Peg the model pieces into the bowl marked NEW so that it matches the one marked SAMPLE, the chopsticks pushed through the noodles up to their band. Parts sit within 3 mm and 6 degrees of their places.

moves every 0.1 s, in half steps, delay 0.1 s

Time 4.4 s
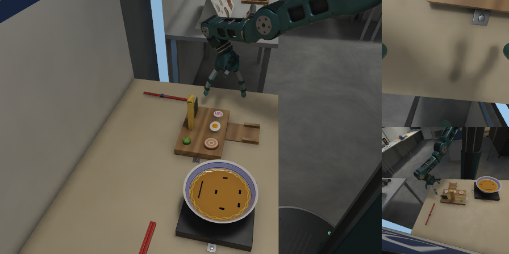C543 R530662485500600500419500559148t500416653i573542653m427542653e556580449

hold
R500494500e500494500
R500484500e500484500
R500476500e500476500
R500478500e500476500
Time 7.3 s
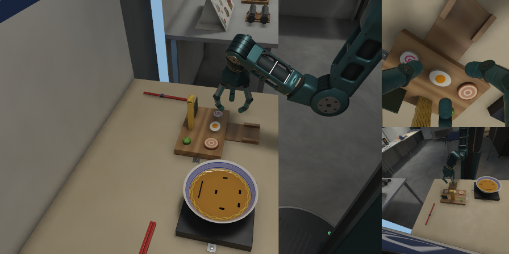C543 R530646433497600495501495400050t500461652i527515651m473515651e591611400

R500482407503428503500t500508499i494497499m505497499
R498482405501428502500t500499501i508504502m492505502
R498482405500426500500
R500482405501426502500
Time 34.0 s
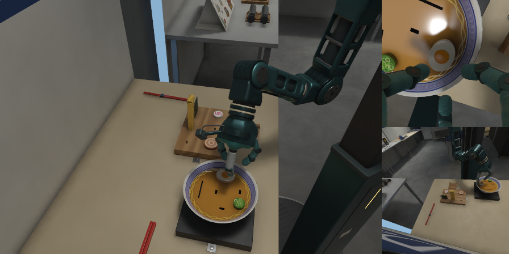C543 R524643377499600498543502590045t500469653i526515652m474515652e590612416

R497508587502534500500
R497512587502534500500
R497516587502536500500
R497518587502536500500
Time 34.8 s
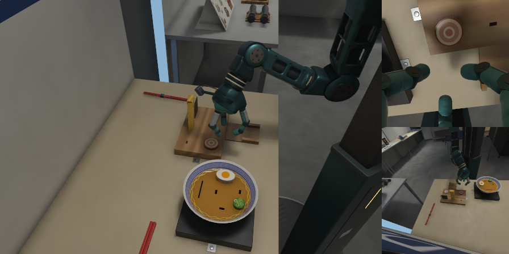C543 R523649415499600499583501555045t500469653i526515652m474515652e601612418

R497520587502536500500
R497522587502536498500
R495522586502536500500
R495524586502536500500
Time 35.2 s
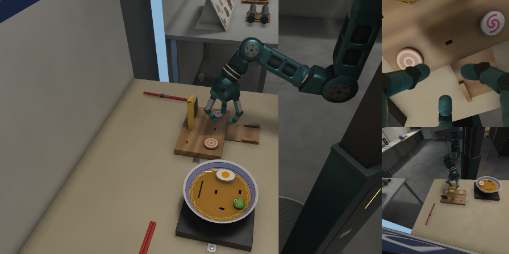C543 R522654434499600499595501531045t500469653i526515652m474515652e599612417

R495526584502534498500
R495534574502530498500
R495540558502524500500
R497542532
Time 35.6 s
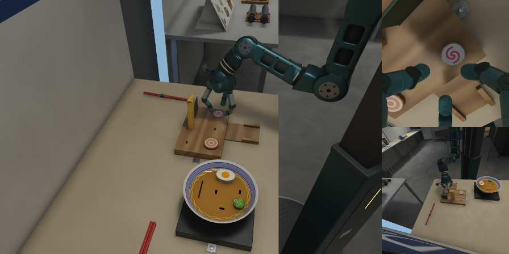C543 R522660451500600499600500507045t500469653i526515652m474515652e595612419

R500540510502504500500
R500530500
R500518498
hold
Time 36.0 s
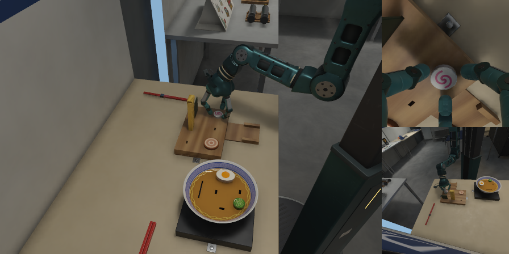C543 R521668454500600500600500503045t500469653i526515652m474515652e595612419

hold
hold
R498502498500498500500t500506500i496498500m504498500
R498504498
Rt500506500i496498500m504498500
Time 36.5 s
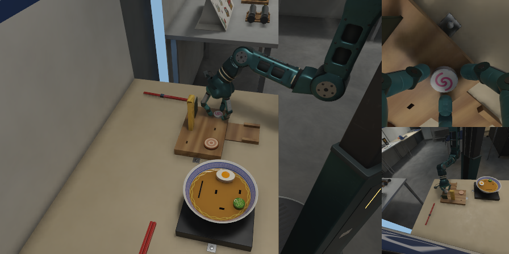C543 R521669454500600500600500504040t500473653i525514652m475514652e595612419

Rt500506500i496498500m504498500
Rt500501500i496498500m504498500
Ri500500499m504498500
Rt500507497i494496497m506497497
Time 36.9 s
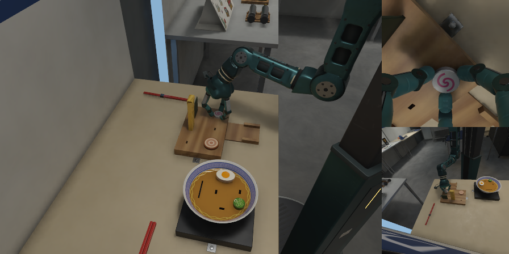C543 R521669454499600500600501504034t500475653i522513653m479512653e595612419

Rt500513495i487492494m512493494
Rt500517493i482489491m517490491
hold
hold
R502492500
